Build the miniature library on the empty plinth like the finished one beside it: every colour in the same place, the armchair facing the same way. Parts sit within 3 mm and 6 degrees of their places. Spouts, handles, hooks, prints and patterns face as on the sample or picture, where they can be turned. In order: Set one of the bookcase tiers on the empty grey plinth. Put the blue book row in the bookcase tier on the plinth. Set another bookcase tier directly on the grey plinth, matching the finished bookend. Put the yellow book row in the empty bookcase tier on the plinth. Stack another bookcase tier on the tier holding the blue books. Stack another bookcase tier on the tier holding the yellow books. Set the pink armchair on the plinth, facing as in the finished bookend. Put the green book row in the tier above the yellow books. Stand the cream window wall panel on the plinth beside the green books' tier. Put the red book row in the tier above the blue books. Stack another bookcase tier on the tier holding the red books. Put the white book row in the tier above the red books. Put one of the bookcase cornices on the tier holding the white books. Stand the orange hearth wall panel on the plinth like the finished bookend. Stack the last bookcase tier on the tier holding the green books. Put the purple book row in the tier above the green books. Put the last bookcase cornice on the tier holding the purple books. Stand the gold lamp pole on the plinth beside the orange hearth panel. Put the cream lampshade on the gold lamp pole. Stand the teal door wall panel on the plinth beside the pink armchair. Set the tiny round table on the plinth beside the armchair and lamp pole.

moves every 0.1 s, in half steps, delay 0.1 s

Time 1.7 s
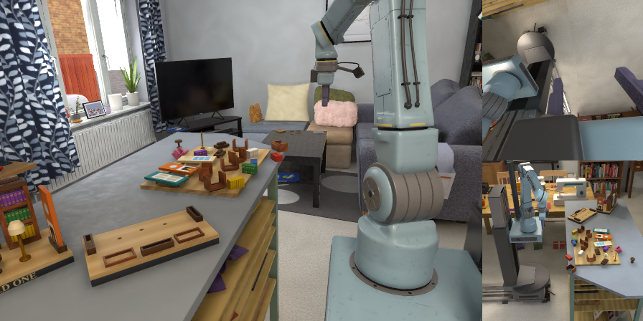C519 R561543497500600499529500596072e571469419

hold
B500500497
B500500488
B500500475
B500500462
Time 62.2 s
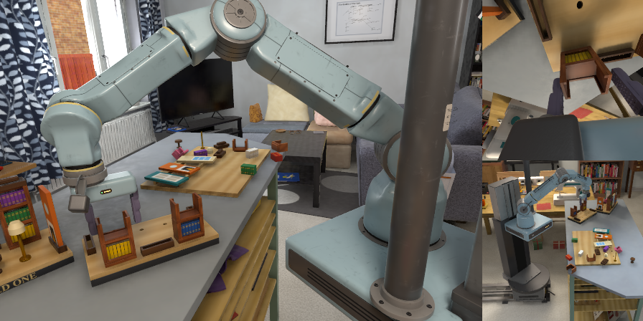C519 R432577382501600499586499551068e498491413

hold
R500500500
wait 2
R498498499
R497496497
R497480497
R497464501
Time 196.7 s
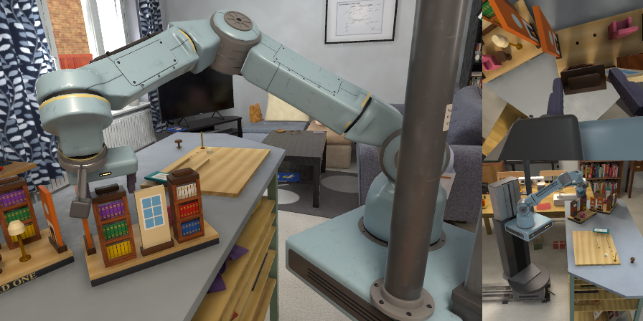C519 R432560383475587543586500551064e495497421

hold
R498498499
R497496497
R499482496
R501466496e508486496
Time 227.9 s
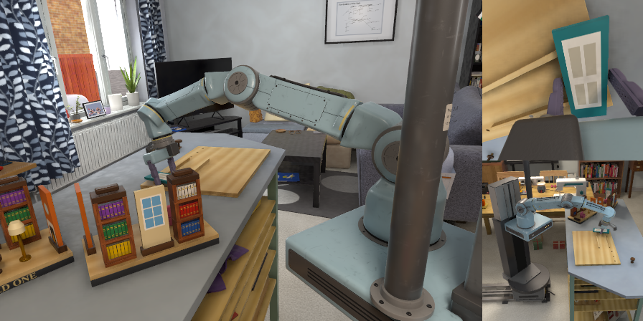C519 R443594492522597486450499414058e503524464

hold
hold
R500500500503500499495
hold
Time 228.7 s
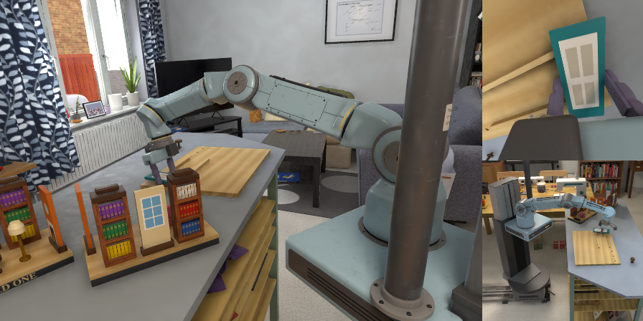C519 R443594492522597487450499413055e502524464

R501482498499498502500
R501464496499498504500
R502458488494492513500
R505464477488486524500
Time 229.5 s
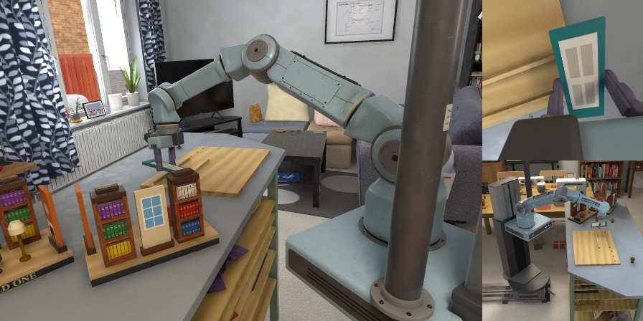C519 R445582483498597477468478408055e518504470

R515478454490482532500
R514480456490482532500e566472529
R514482456492484533500e566478531
R515482454493484534500e562482528
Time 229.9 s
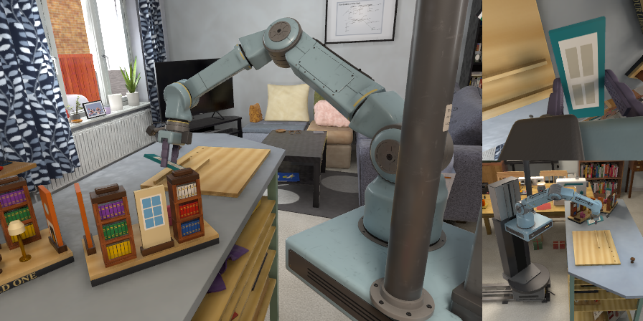C519 R448579474481594470485467407055e529498474

R515482454495484534500
R514482456495484534500
R516480455495484534500
R516482455495484534500
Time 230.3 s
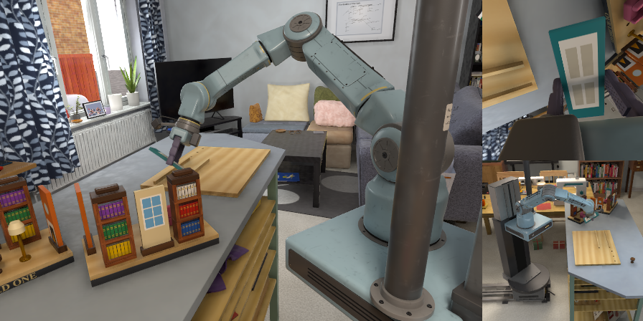C519 R451574462459583463508463407055e545494481

R516484455497486535500
R516484455499486535500
R517482453501486536500
R519484454500488538500
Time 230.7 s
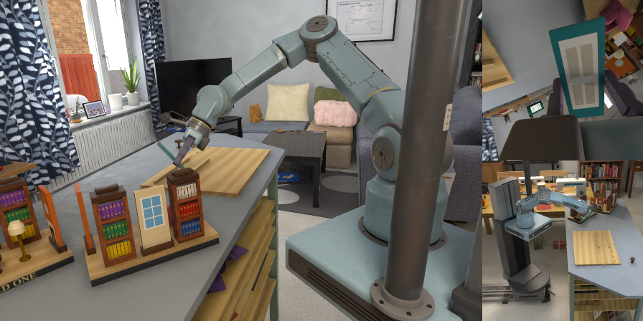C519 R455571454445572458525467409055e553496485

R518486455501490536500
R518486455501490536500
R519488454501490536500
R519490454503490537500
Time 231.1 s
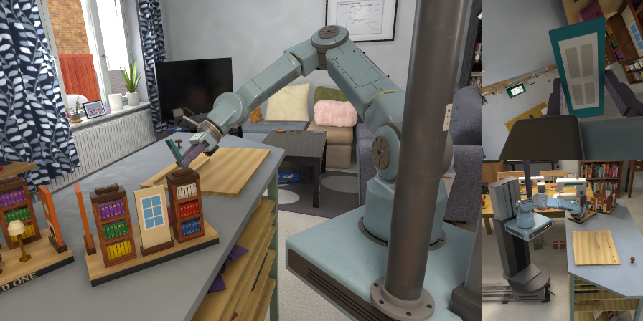C519 R459567442429553454542479412055e563504493

R519494454505492537500
R518500455505494537500
R516512463504494535500e500550521
R514522471503496530500e494554519
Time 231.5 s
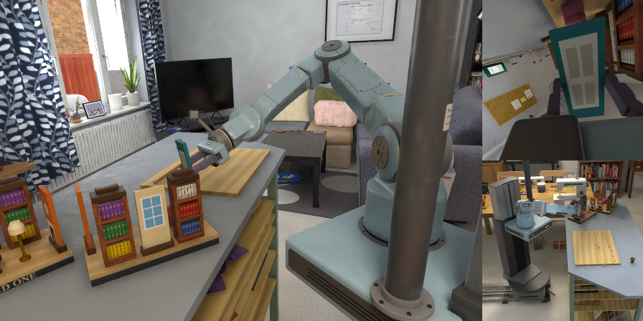C519 R463567433419534451550495414055e565514497

R508528482502498520500
R502528492
R501520498
hold
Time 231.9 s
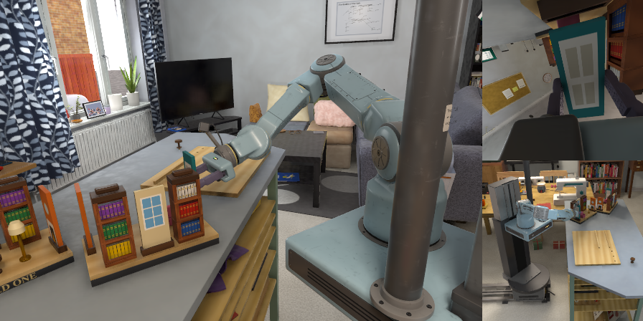C519 R464572430417527451551500414055e564521499

R499500502500500500500
R500500500
hold
R499504497500498500500
R497508497
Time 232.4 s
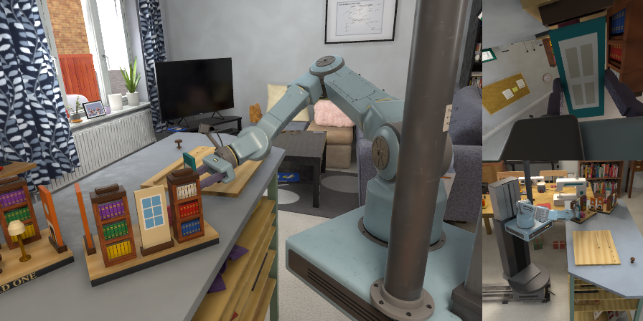C519 R464573430417527451551500414055e564522500

R496514499
R500516500
R500518500
R500518500
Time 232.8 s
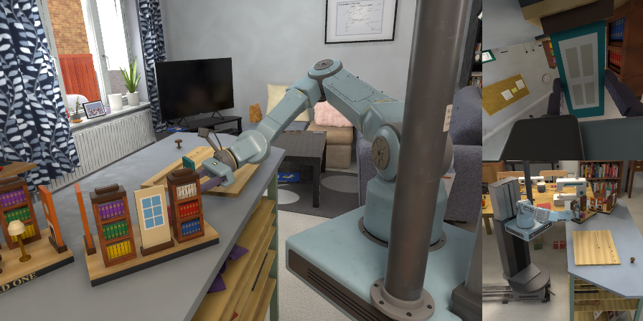C519 R464576430418527450552500415055e562525500

hold
hold
R499502502
hold
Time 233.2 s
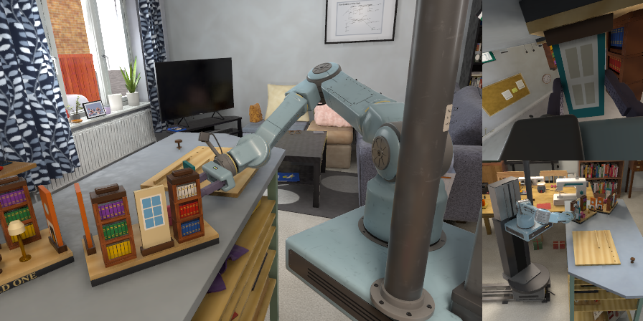C519 R464577430418526450552500415055e562527501

R499502502500500500512
hold
hold
hold
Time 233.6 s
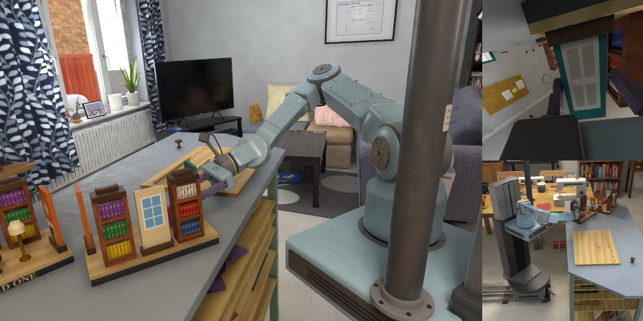C519 R464578430418526450552500415067e562527501

hold
hold
hold
R499500504
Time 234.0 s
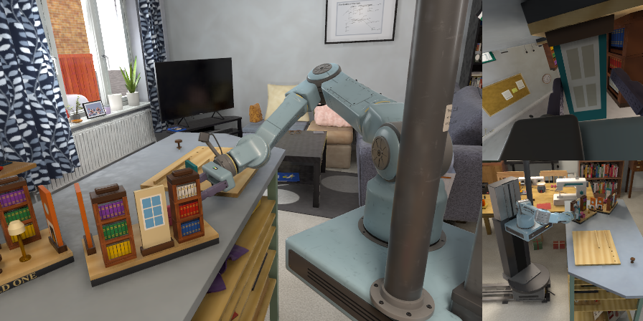C519 R464578430418526450552500415067e562527501

R498496508
R503482509
R510466509
R519444512
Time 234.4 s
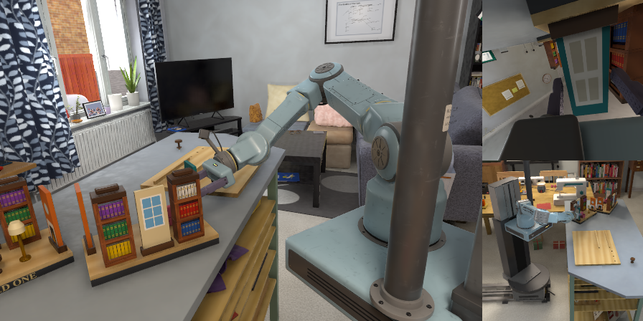C519 R464575432418526450552500415067e564527501

R525432514501500498500
R522440511508500488500
R512456508513500479500
R502470501515500473500
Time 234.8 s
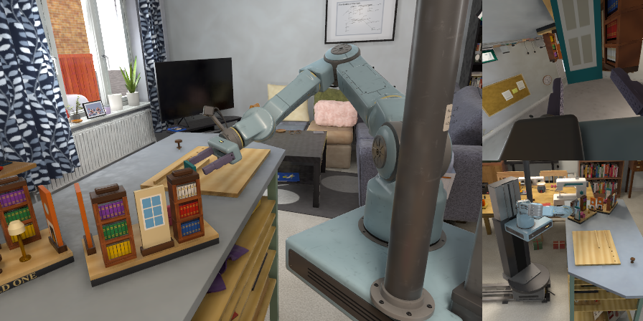C519 R469561434420536452552500414067e573508496

R496476499519500468500
R492478493520500469500
R492478493519500468500
R493478496519502468500
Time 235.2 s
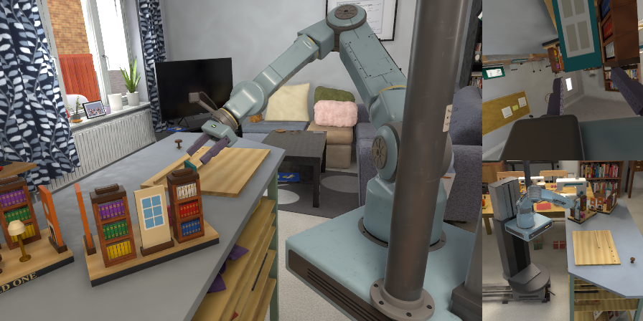C519 R468557434430557457552500414067e570490485

R491482495519502468500e468430429
R492494493519500468500
R492508498517500472500
R495516496512502481500
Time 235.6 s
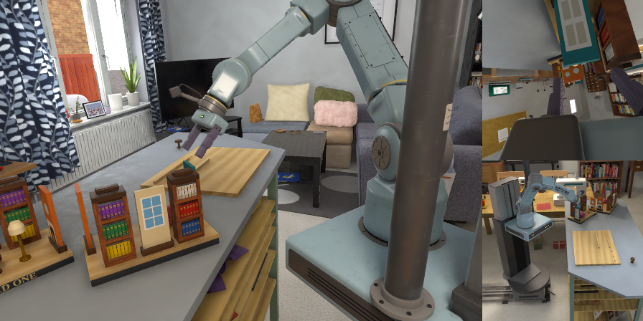C519 R466555433447579468551499414067e560473467

R496518499507502490500
R499514502
hold
hold
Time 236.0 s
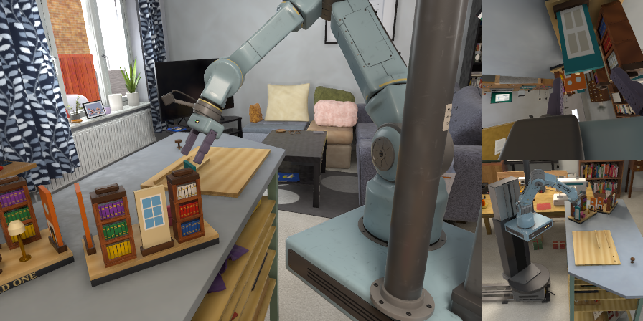C519 R465558433451582471550500414067e557472463

hold
R499508496
R498518493499498502500
R495526494
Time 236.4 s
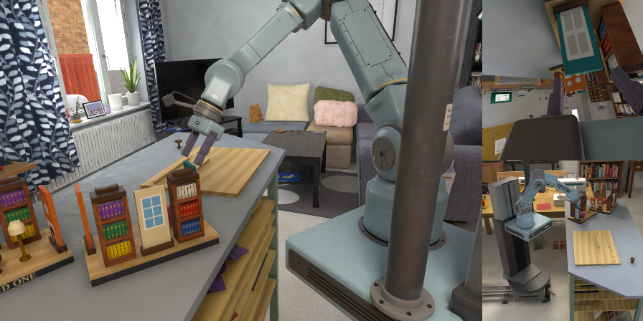C519 R465560432451582471551500414067e556472464

R494528498499500502500
R495524496
R499516497500500500482
R501508498500500500500
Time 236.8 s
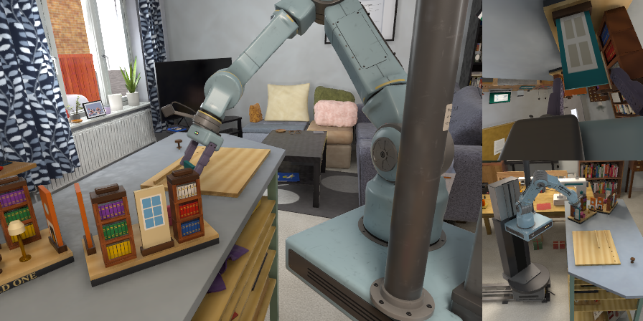C519 R464565431450581470551500414066e552474464

R503504497
R501500496
hold
hold
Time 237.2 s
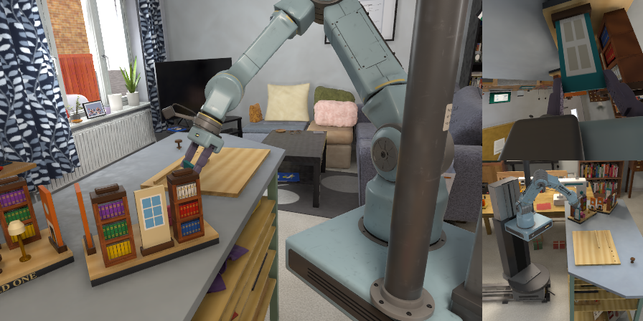C519 R465565431450581471551501414055e552473463

hold
R501500498500500500490
hold
hold
hold
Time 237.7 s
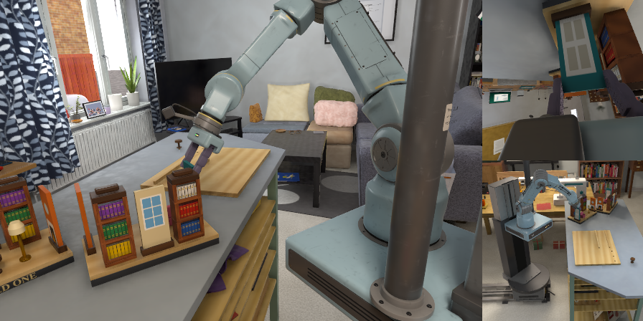C519 R465565431450582471551501414054e552473463

R500482500
R499464504
R498458518501506498500
R494464540503512499500
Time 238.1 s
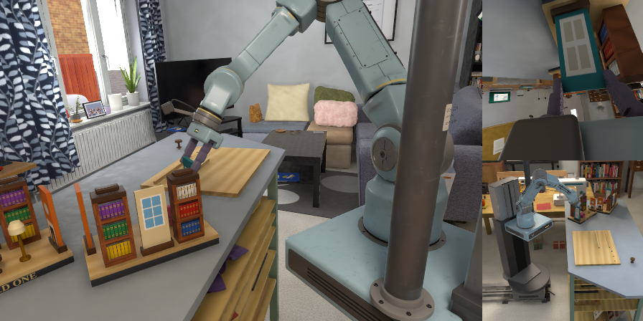C519 R465560431450582471551501414054e555471462

R487474567507520498500
R483482591509528497500
R482488603511532497500e498488480
R482494608511534499500e488490477
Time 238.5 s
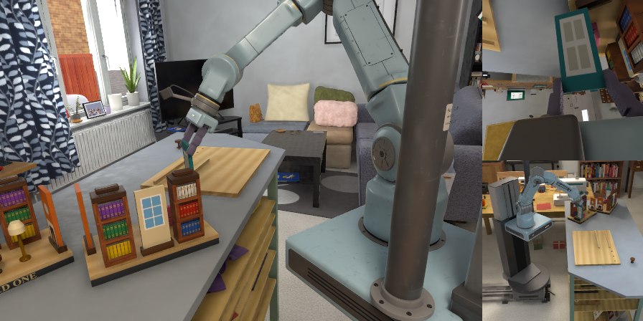C519 R462555448448584484535504406054e557468459

R482496610510534501500e477488472
R480496609511534504500e469490471
R481498612511534506500e464496474
R481500612511534506500e457502476
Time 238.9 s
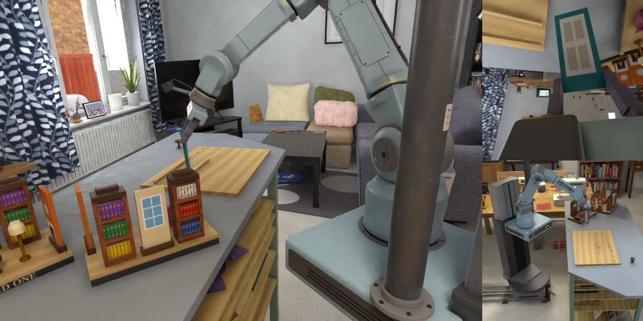C519 R458554468446584502514511402054e553467455

R482500610510534507500e454506479
R481500612512534510500e452512487
R481500612512532510500e452518493
R483502612511532512500e450524499
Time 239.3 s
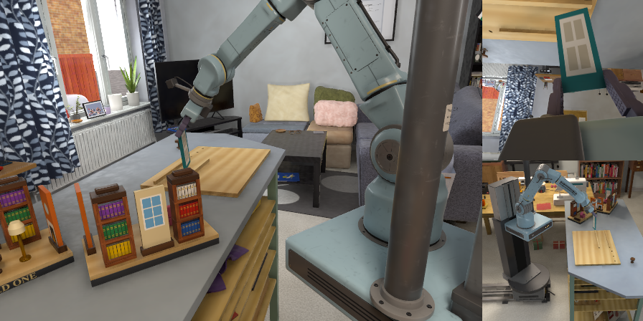C519 R454554493444580522488518402054e544468451

R481502612510532514500e450530505
R481502612510532516500e450534511
R482504610509530518500e452540518
R482504608511528518500
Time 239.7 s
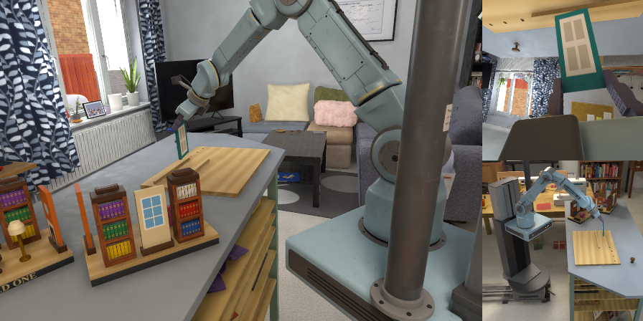C519 R451554517444573541463522410054e533475452

R484504608510528520500
R484504608510526522500
R484506608510526522500
R484508610511526525500
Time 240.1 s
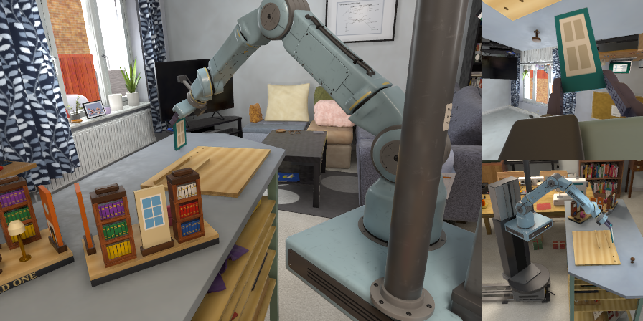C519 R447555541445561557442521421054e525485459

R480508609511524525500
R484510610510522526500
R485512600510518526500
R487514594509518524500
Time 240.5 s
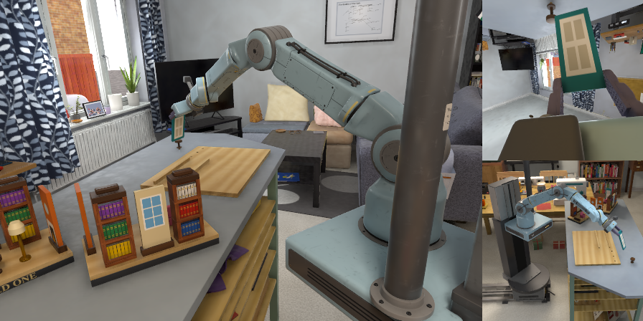C519 R443556567447545572424513436054e516508470

R488514576506514521500
R489514553505508516500
R497512543506508513500
R495516541505506510500
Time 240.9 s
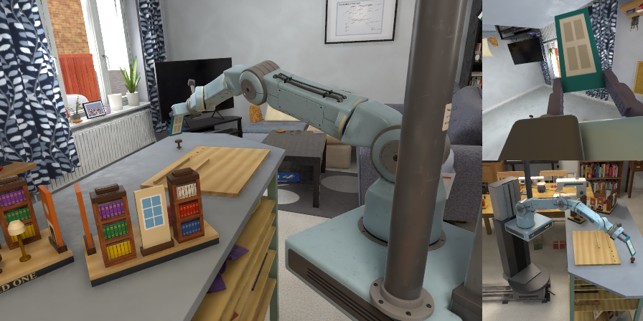C519 R441558581448535578418505443054e513524475

R491530527502502507500
R495542515
R498542508
R497540503
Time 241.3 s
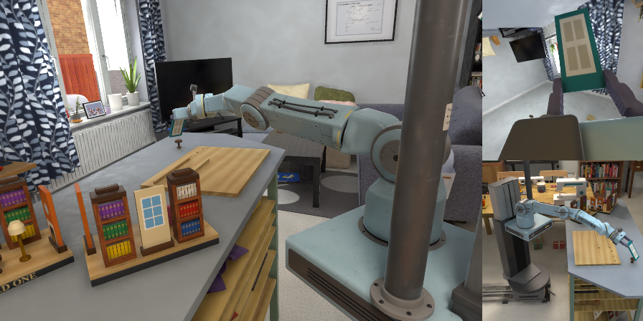C519 R440564588449531580416502446054e513542480

R498520499
hold
R500500500
hold
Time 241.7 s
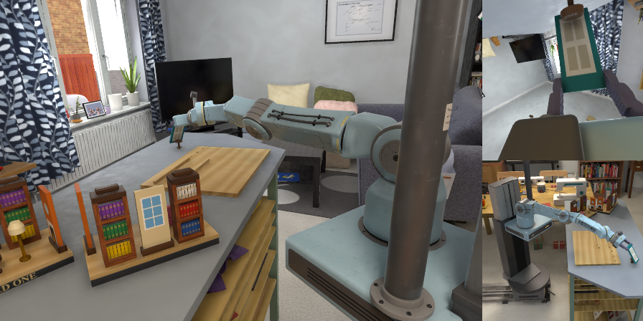C519 R440569588449530580416502446054e514548481

hold
R500504500502502501500
R500508500
R499510497500502500500
R500508500
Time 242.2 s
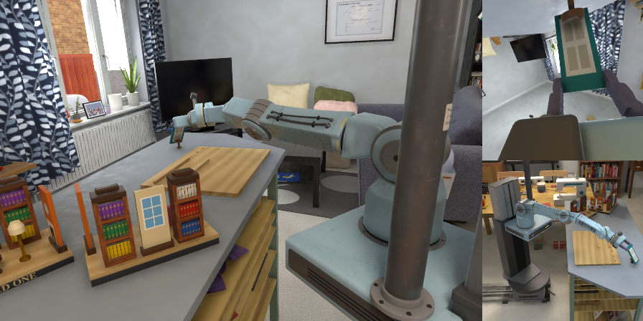C519 R440571588450530581415502447054e513549480

R498504499500502500500
R500504500
R501500498
R503498497
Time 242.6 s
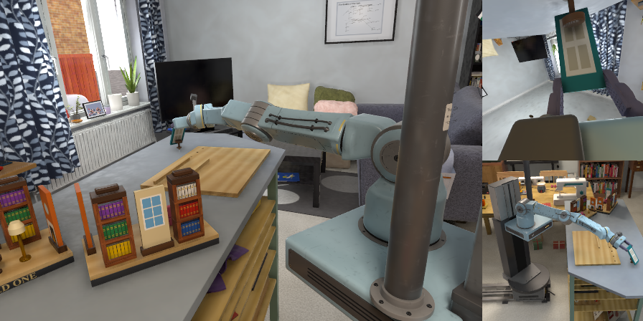C519 R440571588451530582415502448054e512550480

R506496495
R506496494
R510496495500502500500
R509490490
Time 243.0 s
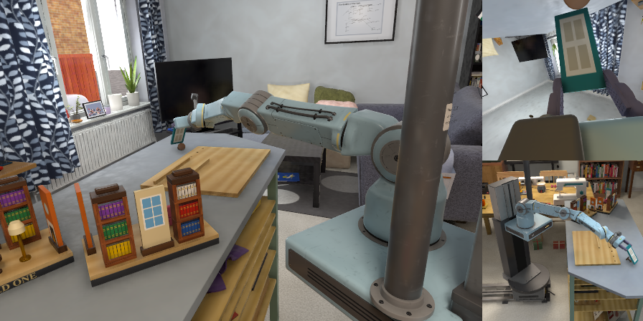C519 R441571587451530582415502448054e511543478

R507482485e514440502
R505474485
R505482491
hold
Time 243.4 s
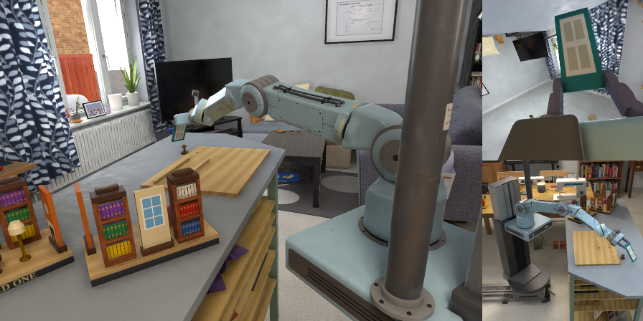C519 R442567584451530582415502448054e513531478

hold
hold
R501482498
R502464492499498497500
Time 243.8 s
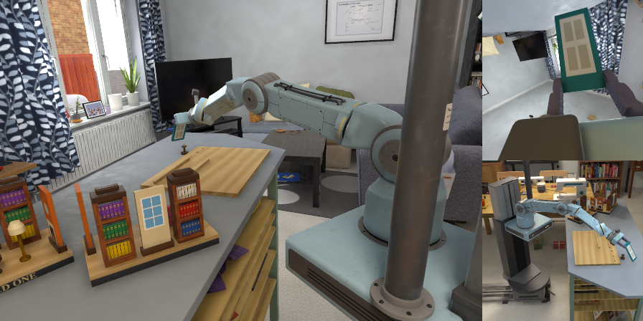C519 R442565583451530582415503448054e514529478

R505458470496494492500
R507466446494490486500
R510476421493486477500
R515482402490482472500
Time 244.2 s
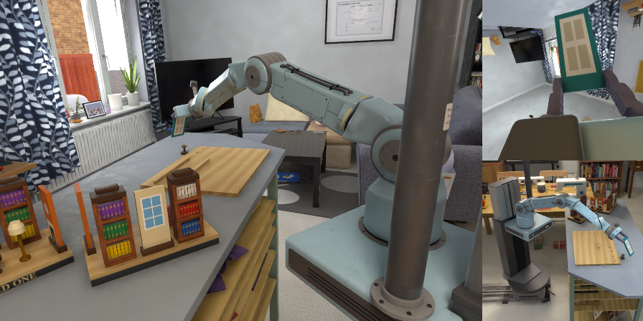C519 R444558572449538577419510442054e517510473

R518486392488478471500
R518490390488476471500
R516492385488474471500
R516492383488474473500
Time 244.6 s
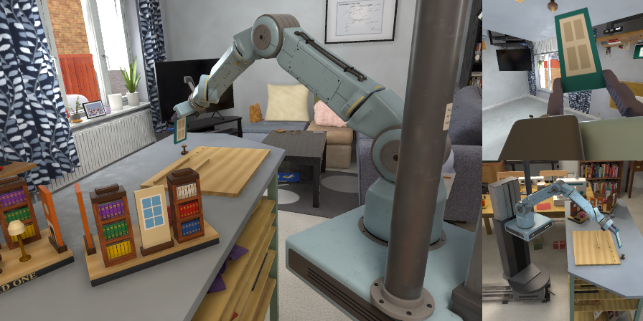C519 R447556551446553565432519429054e521494464

R517494388489474475500
R517496386489470475500
R517496386488470477500
R517496386490470480500
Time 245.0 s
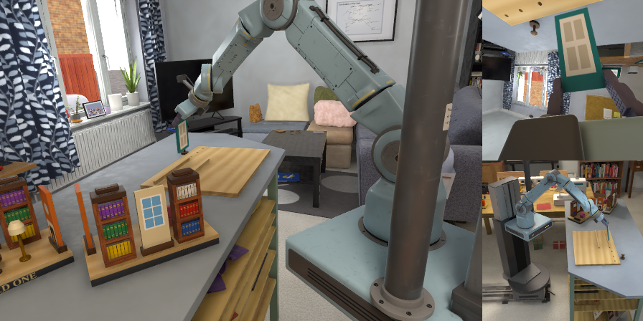C519 R451554523445569547456524413054e528476449

R516496385489468482500
R516496383488466484500e539462470
R517496386488466486500
R518496384489466488500
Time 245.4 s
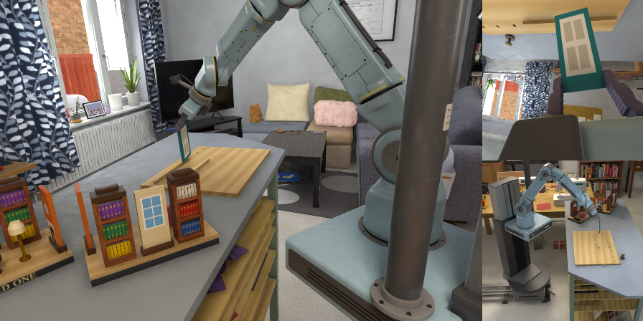C519 R454553501445578530478521405054e534469443

R517496386488466490500
R518498384488464490500
R517498386490464493500
R516500385489464494500
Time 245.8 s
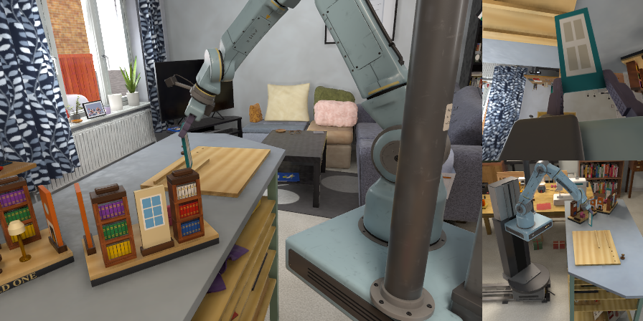C519 R459552472445584507509514401054e544461436

R517500386489464496500
R518502384488462498500
R518506384487462502500
R517510388486464504500e517498512
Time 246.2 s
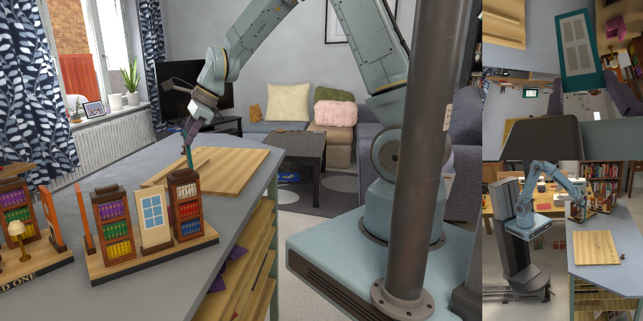C519 R462552450447584488533507406054e548459434

R515518406489472503500e509502518
R510526430493480502500
R505530458495488503500
R503530484
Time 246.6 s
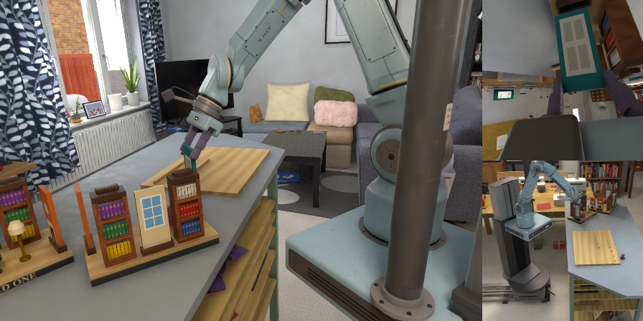C519 R465557432449582473550502413054e550459437

R501518498
hold
R500500500
hold
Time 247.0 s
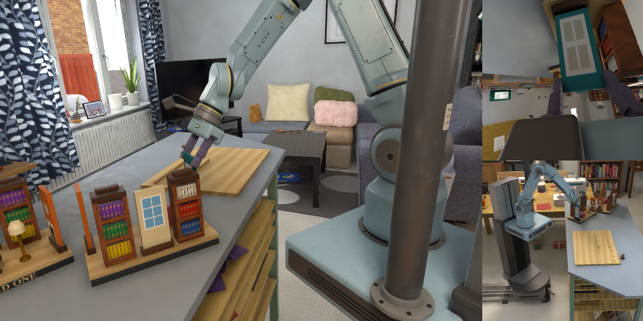C519 R465560431449581472551502414054e549461440

hold
hold
R498506499
R498512499500498500500
R498516499
